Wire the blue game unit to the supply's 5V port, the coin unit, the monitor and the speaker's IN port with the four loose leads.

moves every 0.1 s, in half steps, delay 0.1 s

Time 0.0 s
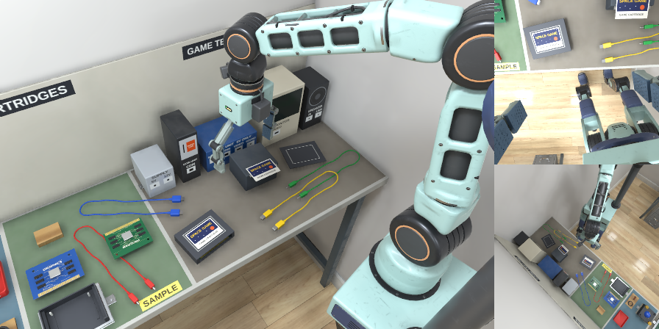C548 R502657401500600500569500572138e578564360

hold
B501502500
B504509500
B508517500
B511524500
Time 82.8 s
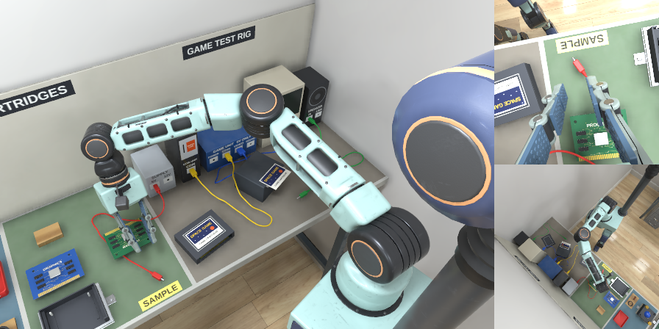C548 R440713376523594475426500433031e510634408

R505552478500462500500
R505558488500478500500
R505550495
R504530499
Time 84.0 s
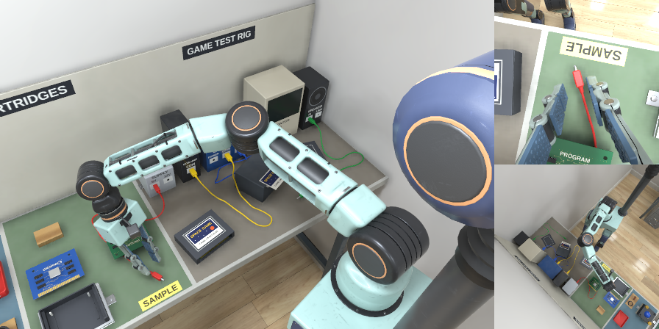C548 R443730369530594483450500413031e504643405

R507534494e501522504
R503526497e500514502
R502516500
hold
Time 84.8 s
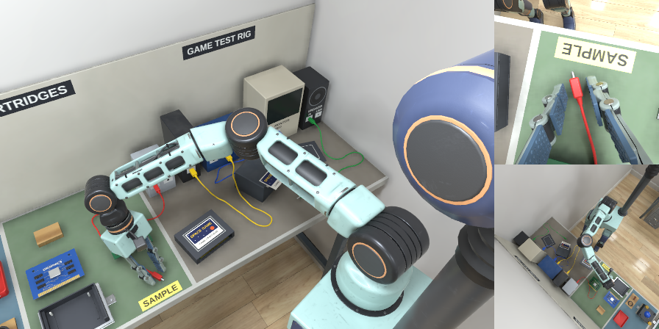C548 R445738368530594483450500413028e504647406

hold
hold
hold
hold
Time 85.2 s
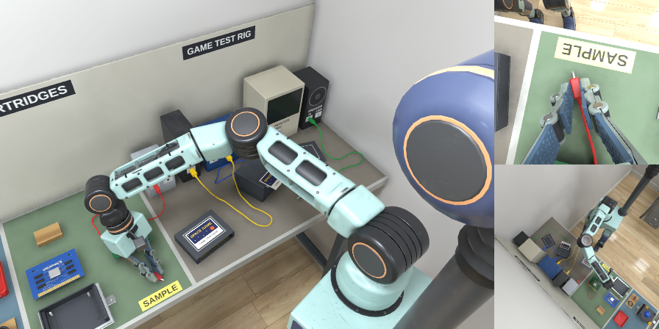C548 R445738368530594483450500413012e504647406

hold
R498476499
R488454495500502500500
R462454478500514500500
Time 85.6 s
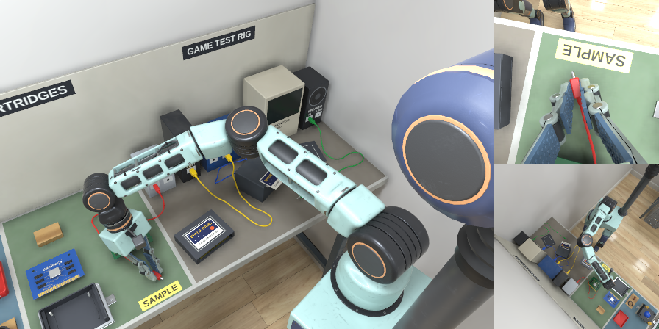C548 R444734368529594483450500413012e505646405

R431468461500526500500
R409470454500538500500e446508439
R400466458500548500500e449512434
R408454483500558502500e466498451
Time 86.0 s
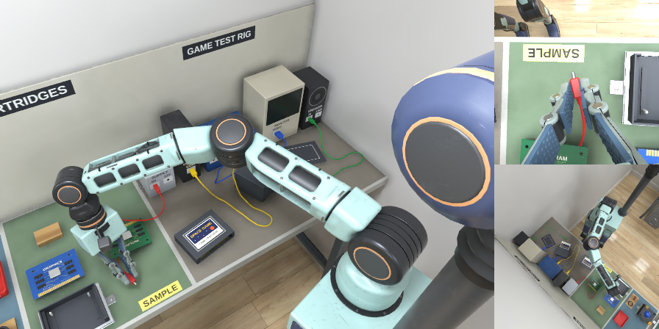C548 R428726360526594476432500427012e497645396

R422448510500562502500e488488474
R436442532500566502500e498484492
R444442540500566502500
R449444543500566502500
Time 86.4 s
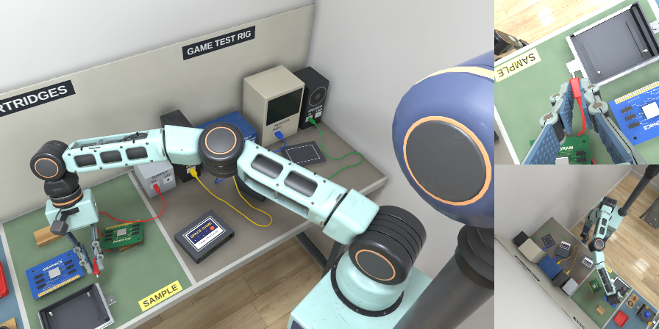C548 R412714363512594467405501467012e491643388

R453448546502564500500
R465454552502566500500
R480466556500564500500
R497474566500564502500e552470562
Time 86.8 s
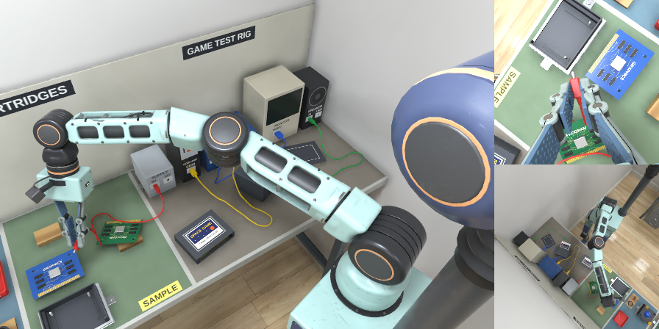C548 R403704374495594466401501517012e493638390

R508482568500566502500
R512484569500566500500
R512484569500566500500
R513486571500566500500
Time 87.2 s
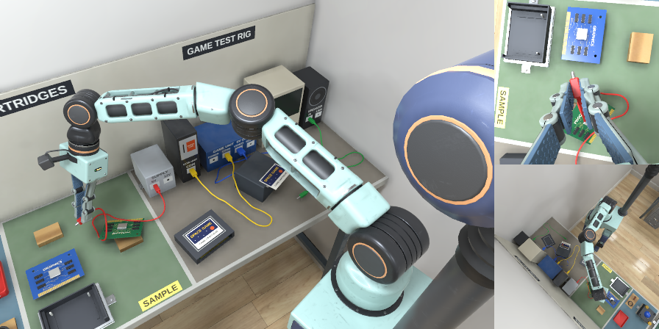C548 R404699389478594473422500563012e506630403

R517488570500564498500
R526490568500564498500e550460521
R540494564500566500500e558452519
R562502563502568500500e571438514
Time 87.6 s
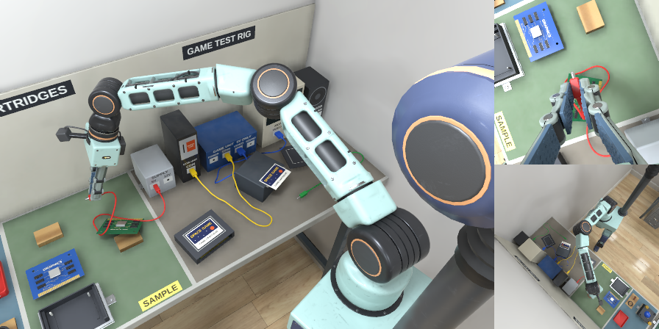C548 R409697404468594486461500592012e517620408

R583508556500566500500
R596512551500564500500
R604516549500566498500
R606518547500566498500
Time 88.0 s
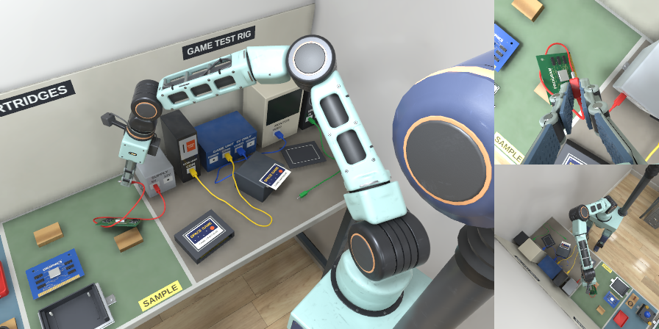C548 R428699416465593504511500599012e533605409

R606518549500564498500e543436463
R607518553500562498500e537448464
R606522557500560498500e527460467
R601530562500552498500
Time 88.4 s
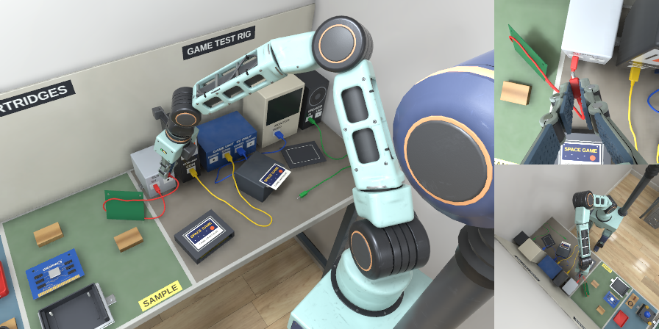C548 R451703427470594519556501583012e544590401

R596534566500542498500
R590540567500534500500
R584540566500528500500
R567544556500520498500e511514520
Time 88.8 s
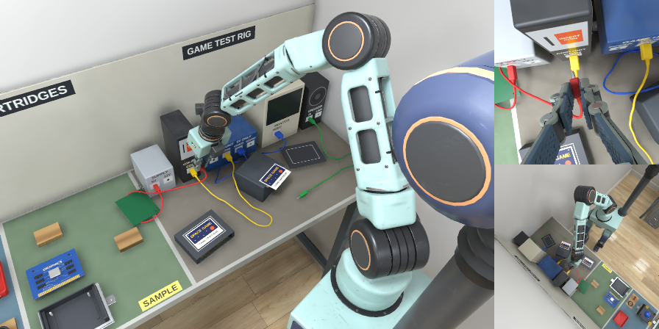C548 R472711442477594527579501562012e548586398

R546548545501512498500e502522526
R531554536502506500500e491526525
R520554530
R508540527
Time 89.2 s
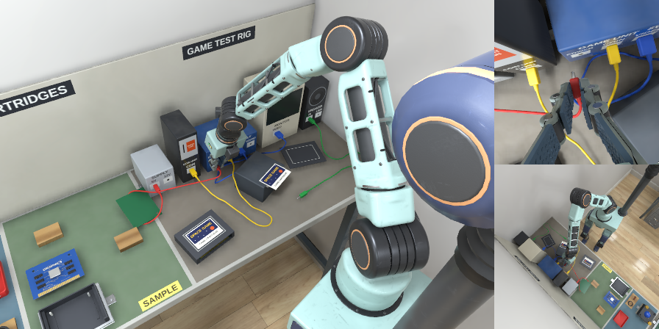C548 R482722451480594528583501555012e549590403

R499522523
R497506513
R500502502
hold
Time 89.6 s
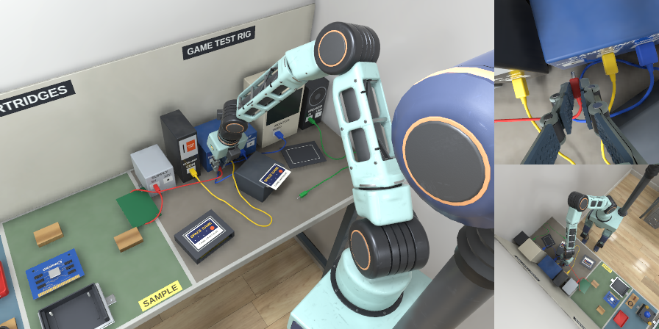C548 R482727455480594528583501555012e548595407

hold
R499500506
R499500513502500501500
R497500515
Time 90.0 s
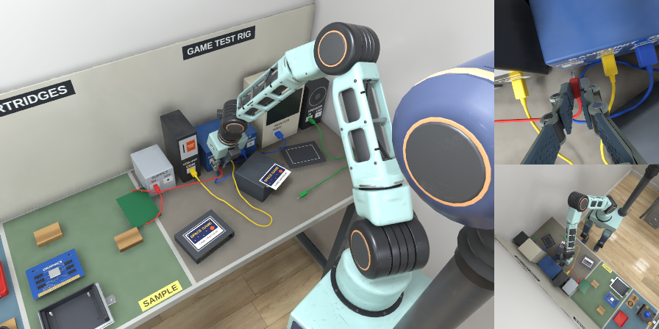C548 R482727456480594529583501555012e548595407

R493500514
R490500517
R486500520502500501500
R482498527
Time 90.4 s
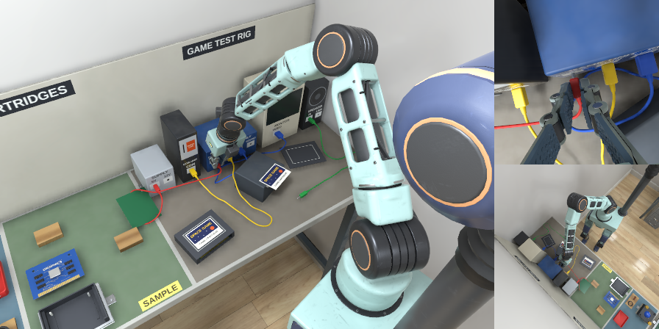C548 R481727459480594529584501555012e547597408

R480498529
R481498525
R485498522505500505500
R487498515
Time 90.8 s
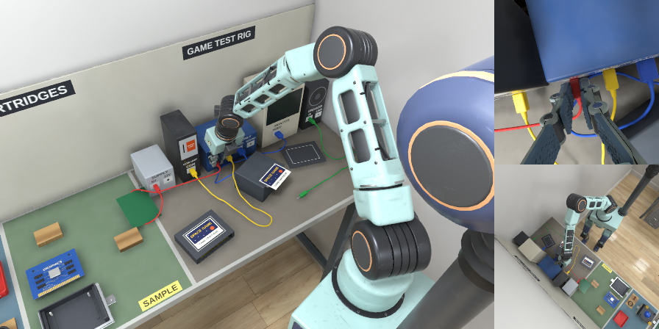C548 R480727460480594529583501555012e547599410

R492498510503500503500
R497500503
R501500498502500501500
R501500496
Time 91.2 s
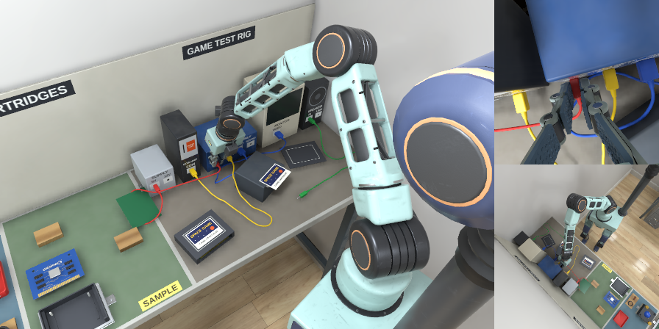C548 R480727460479593529583501555012e547598409

hold
hold
R500500500
R498500500500500500513
hold
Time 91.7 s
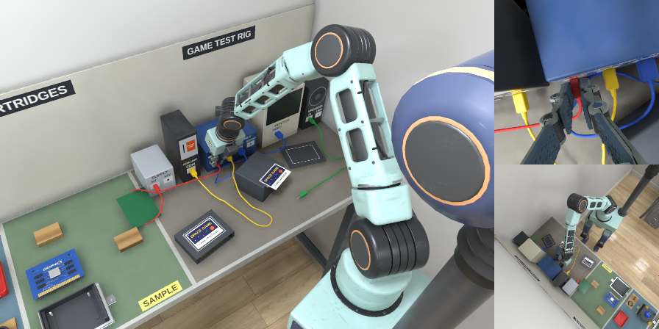C548 R480727460479593530584501555012e547597409

hold
R500500502
hold
hold
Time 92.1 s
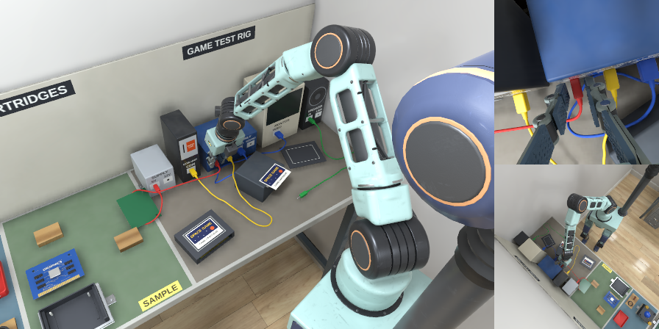C548 R480727460479593530584501555025e547597409

hold
R504472491
R510444481500498500506e532466480
R506430464498490499500e543460475
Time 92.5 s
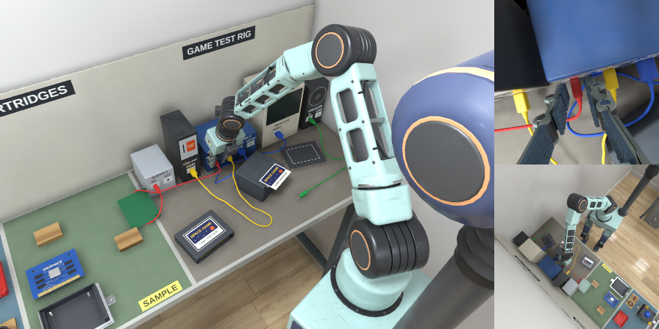C548 R480725460479593530584501555025e548596407

R494434448497480497520e543464475
R472450426494462493500
R453470406492444492525
R443482400491436490500
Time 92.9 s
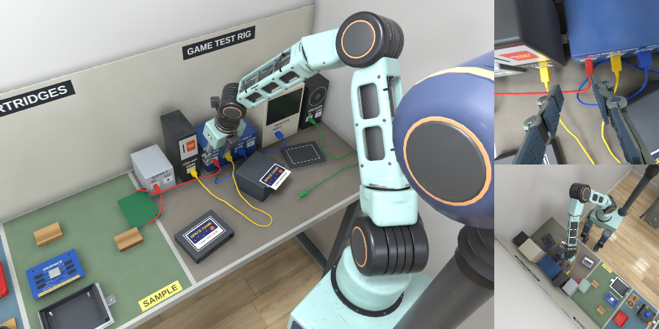C548 R478711448477594525573500568046e556588403

R439484401493432489526
R431488416495432489500e480534529
R423494434499434488524e459546534
R411502453504436489500e438556533
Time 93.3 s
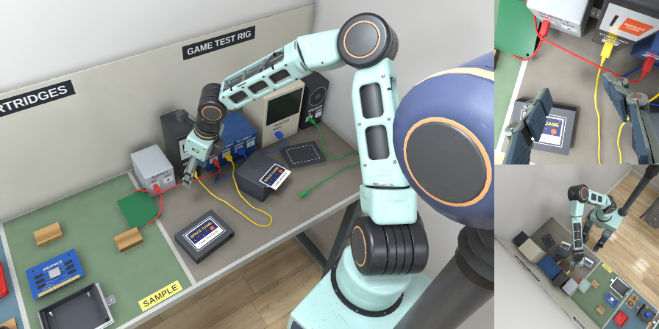C548 R465707428477597510532498595078e555592406

R404508469508436490522
R402512478510436491500
R401512480511436493523
R403512482512438497500
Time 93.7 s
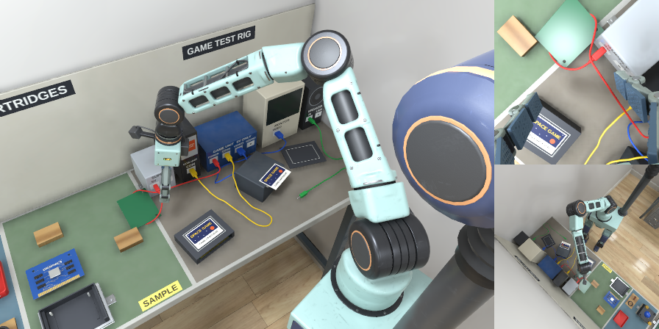C548 R445708420482598504483493598107e539605412

R408516483512442499512
R428536490510458500500
R450560496506474501500e454558499
R472564503505488503500
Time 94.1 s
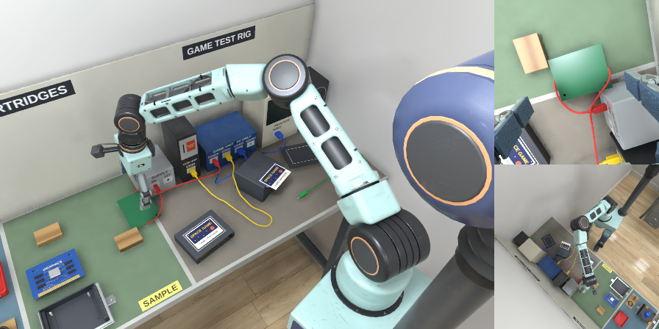C548 R426713416484599505444487582124e521618410

R487552505
R497526503
R500508500
R500500500
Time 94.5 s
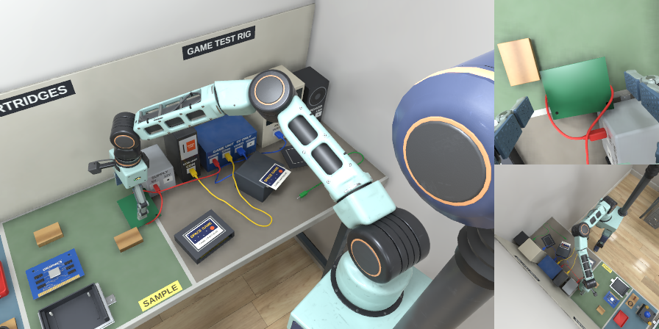C548 R422724417482598506440485579124e517625410

hold
R500502500500500498500
R500514502501504494500
R497528503502508489500
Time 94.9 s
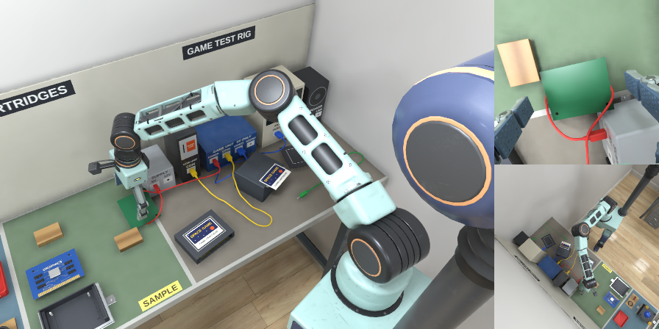C548 R422724417483598506440485579124e517625410

R496536501503510485500
R496536501503508485500
R499532502502506491500
R499526502
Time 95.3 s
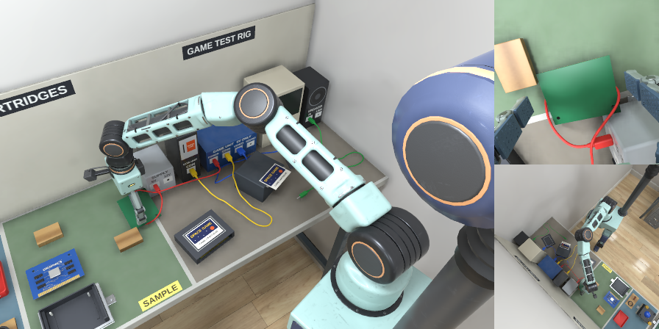C548 R421731417493599508444490582124e509632406

R499522502
R497520503500500500500
R499522502
R499520502
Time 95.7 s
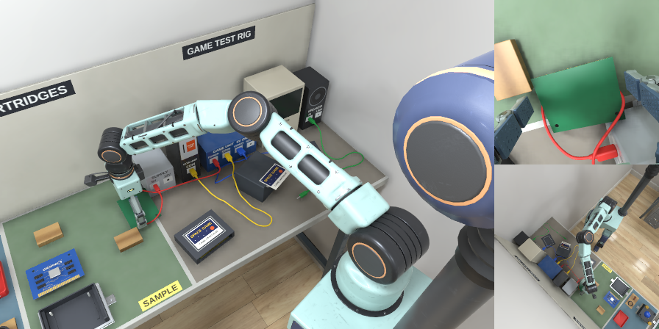C548 R421737418495600508445490583124e507635405

R499510502
R500504500
hold
hold
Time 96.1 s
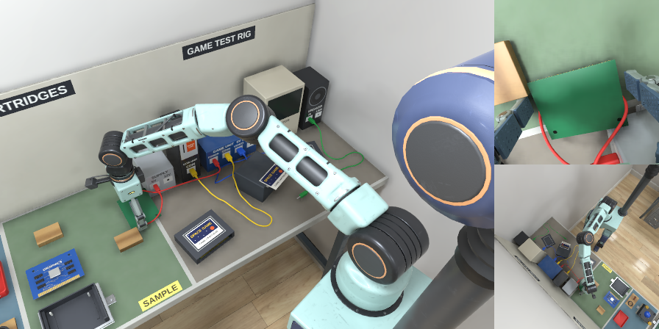C548 R420739418495600508445490583124e506637405

R500500500500500500482
hold
hold
hold
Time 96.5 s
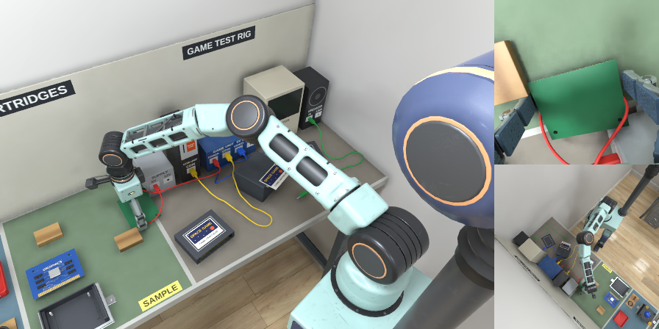C548 R420740418495600508445490583113e506637405

hold
hold
R500500500500500500495
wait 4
R500498502497500497500
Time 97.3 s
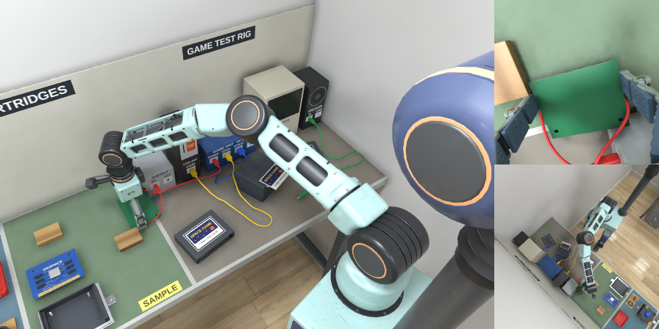C548 R420739418495600508445491583111e506637405

R500492502490500494500
R498488500483500490500
R498482500480500486500
R498484499482500486500
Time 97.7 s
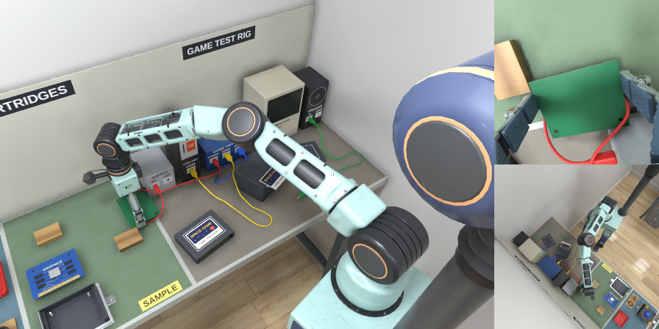C548 R420737418501600498445502583111e504641404

R493486498485500489500
R491488498486500491500
R495490497488500493500
R499496496e456556428
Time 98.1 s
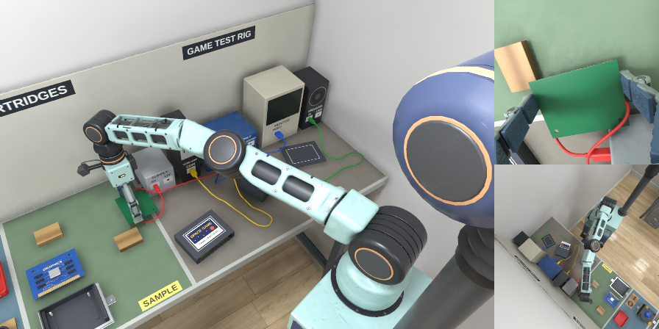C548 R420735418509599486446517582111e494652394

R502498500500500498500e478528460
hold
hold
hold
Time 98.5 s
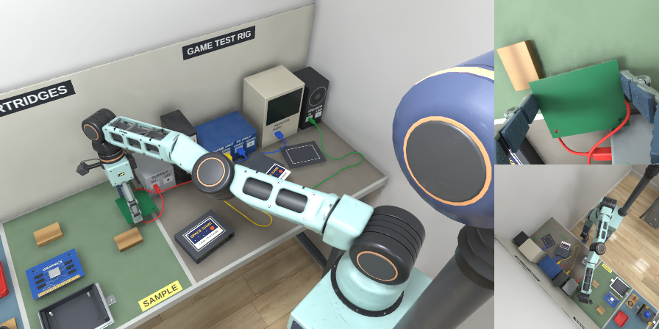C548 R420734418510598484446519582111e489660384

hold
R495498497e512478524
R496498491502500501500
R497498486e527460545
R493496479501502504500
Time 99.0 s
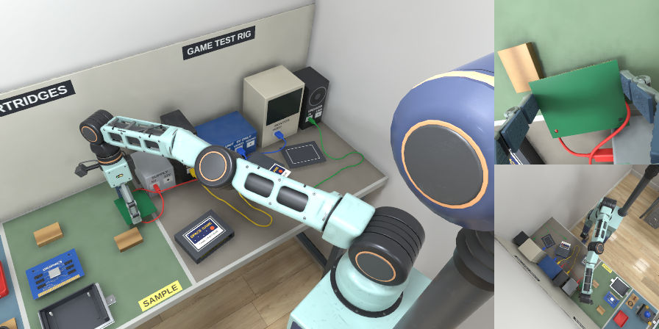C548 R419734416511598486446518582111e491655389

R490498474503502503500
R491498471
R491496471502502501500
R489492472505502503500
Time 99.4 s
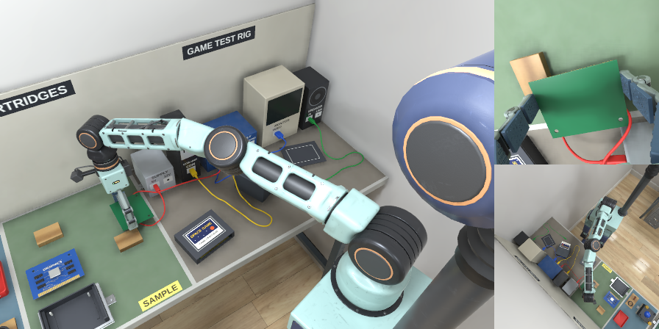C548 R417734411508599487446515583111e495649394

R487490470505502503500
R486490468502504501500
R486490468502504501500
R489490470503502503500
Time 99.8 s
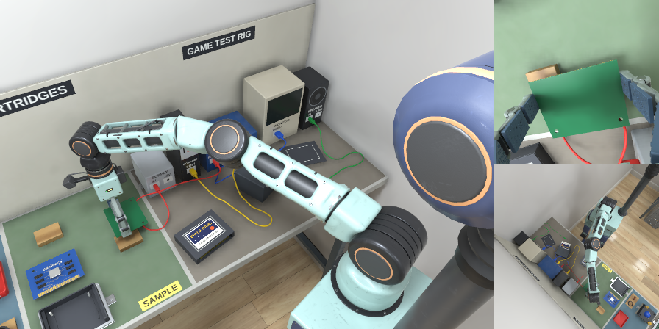C548 R415732404506599490448512585111e495645394

R491490478503502503500
R495494487
R496498493
hold
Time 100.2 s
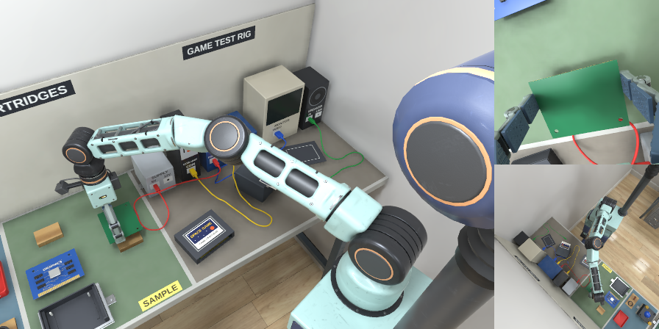C548 R412730399504600492449509585111e495641393

hold
hold
R502500500502512500500
R502500500502524500500
